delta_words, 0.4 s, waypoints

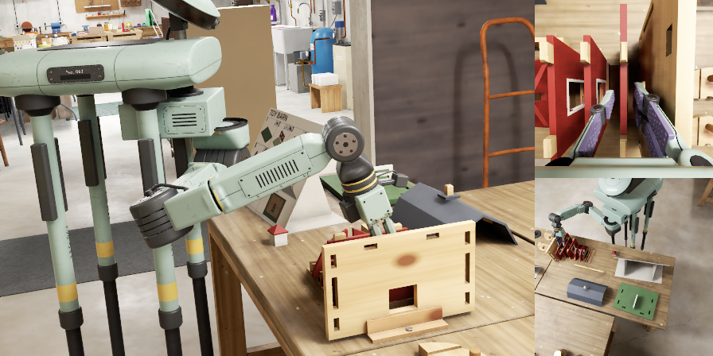R 190 489 1197, 31 95 9, 27 0 -96, 30. Base. Camera 614, -2 26 97, 100 7 0

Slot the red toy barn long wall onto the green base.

R right 1 down 6 away 1 close 30
